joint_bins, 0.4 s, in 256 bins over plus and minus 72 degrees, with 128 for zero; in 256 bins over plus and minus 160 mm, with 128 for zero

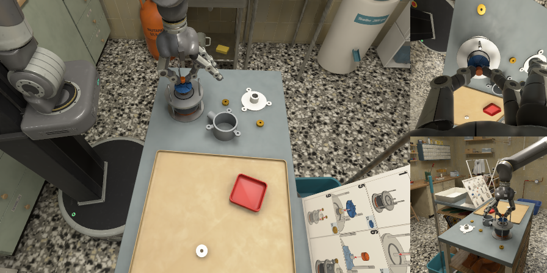R joints 8 2 4 118 -20 71 -31, 473 -33 1011, 0 0 -100, 99 11 0, 9, tips 0 -17 174, 30 111 168, 0 16 177, -30 112 167. Torso joints 676. Camera 476 -603 1563, 6 53 -85, 99 -14 -2

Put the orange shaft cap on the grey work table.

128 127 128 126 127 132 127 0 128 128 129 128 122 131 128 127 127 128 121 132 128
